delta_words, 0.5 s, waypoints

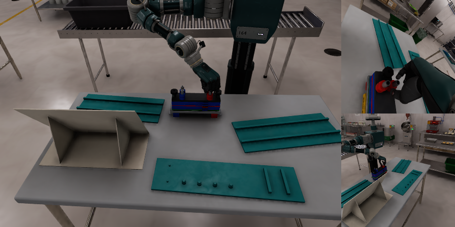R 152 607 833, 6 100 -4, 81 -7 -58, 14, tips 15 26 125, 15 68 125, 7 43 71, -10 40 65, -21 39 59. Base. Camera 751, -2 66 75, 100 4 0

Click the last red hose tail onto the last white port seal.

R right 9 up 73 near 21 cw 2 open 14t500489500i500511500m499501503r500500501l500500501
